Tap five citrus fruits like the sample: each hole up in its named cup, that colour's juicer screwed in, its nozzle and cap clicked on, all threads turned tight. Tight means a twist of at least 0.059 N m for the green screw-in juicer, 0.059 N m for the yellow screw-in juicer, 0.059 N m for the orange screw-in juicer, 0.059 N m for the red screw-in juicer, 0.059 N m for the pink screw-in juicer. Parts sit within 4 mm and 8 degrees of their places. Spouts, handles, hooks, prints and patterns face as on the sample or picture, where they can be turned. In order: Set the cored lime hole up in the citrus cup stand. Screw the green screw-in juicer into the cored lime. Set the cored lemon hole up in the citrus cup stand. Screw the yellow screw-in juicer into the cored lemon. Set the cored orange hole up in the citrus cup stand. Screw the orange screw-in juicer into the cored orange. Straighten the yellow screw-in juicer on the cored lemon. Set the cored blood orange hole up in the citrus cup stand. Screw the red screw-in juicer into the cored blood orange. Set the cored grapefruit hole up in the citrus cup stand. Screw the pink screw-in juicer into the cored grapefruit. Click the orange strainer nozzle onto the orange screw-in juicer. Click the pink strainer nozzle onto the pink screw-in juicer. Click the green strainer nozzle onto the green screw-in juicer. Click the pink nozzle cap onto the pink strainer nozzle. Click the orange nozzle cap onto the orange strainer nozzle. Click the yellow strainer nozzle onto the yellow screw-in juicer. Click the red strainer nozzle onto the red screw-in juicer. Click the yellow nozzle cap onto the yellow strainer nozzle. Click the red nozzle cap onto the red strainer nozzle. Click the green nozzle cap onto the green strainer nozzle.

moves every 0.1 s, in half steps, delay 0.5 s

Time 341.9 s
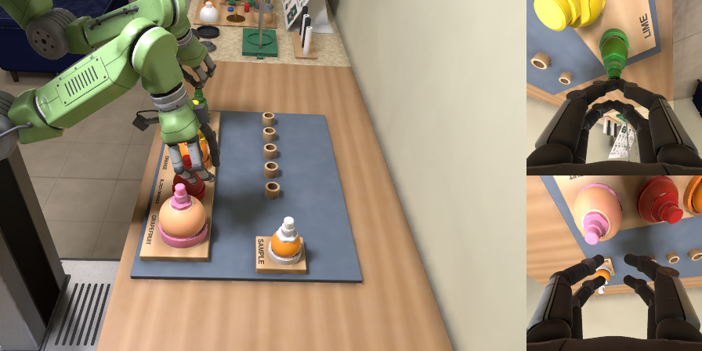C541 R478642416533594495515500599028t518479647i518522647m482522647r482478647e389617410 L467649516523588541413500549000t518509647i518499644m482493646r482504646e383620508

R498498503500498500500t500497500i500502500m500502500r500498500
R490488515498488506500t500492500i500507500m500507500r500493500 Lt500490494i500509494m500513492r500488492
R479474532500476512500 L499502502t500507498i500488501m500493499r500509499
R471460548501466517500 Lt501519499i500473502m500479500r500523500
R465456556498462521500 L499496502t500519500i500473503m500478501r500524501
R470460550500466519500e519460508 L497480501500502500500i500474504
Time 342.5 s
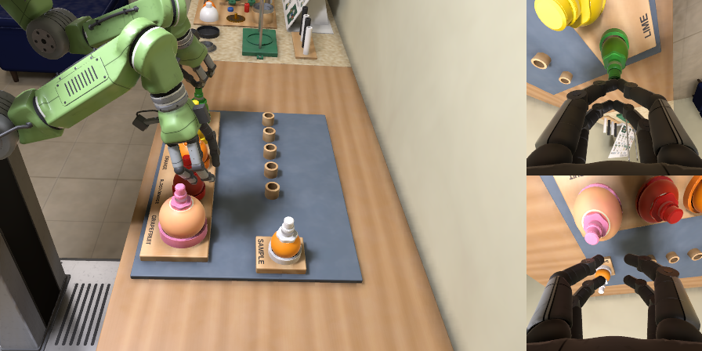C541 R478642416533594495515500599028t518478647i518522647m482522647r482478647e389617410 L467649515523588541413500549000t518509647i518499644m482494646r482504646e383620508

R477472535500474514500e516476505 L498462496499508502500i500482502m500492501e508496498
R489484517 L500454486497526505500t500501500i500494500
R494496506501496503500 L501460477495544511500i500501499
L499470473493556514500i500504500
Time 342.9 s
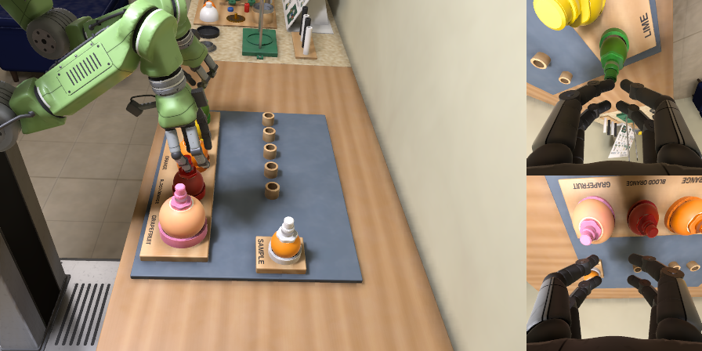C541 R474636423525597500497501600042t518471647i518529647m482528647r482471647e390613411 L467649516523588541413500549017t518520646i518488644m482483646r482516646e383620508

L500480471493560514500
R498500499 L500482471493560514500
L501482469493560514500
L503482471492560516500
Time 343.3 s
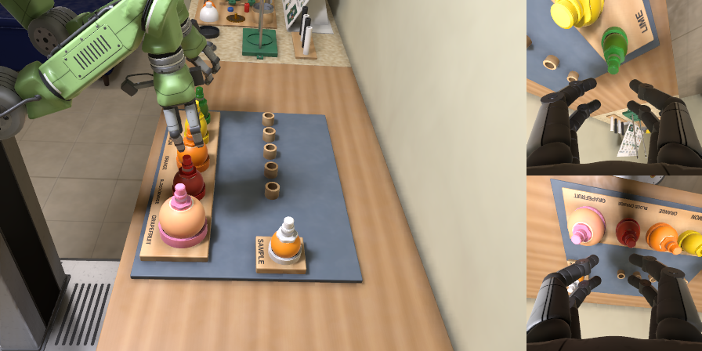C541 R470632429517598502482501598042t518471647i518529647m482529647r482471647e393607412 L467643514525589538417499556046t518529646i518467647m482471647r482529646e384619508

L503484471492560516500
L503482471493558514500
L501482472493558514500
L501484477494548513500
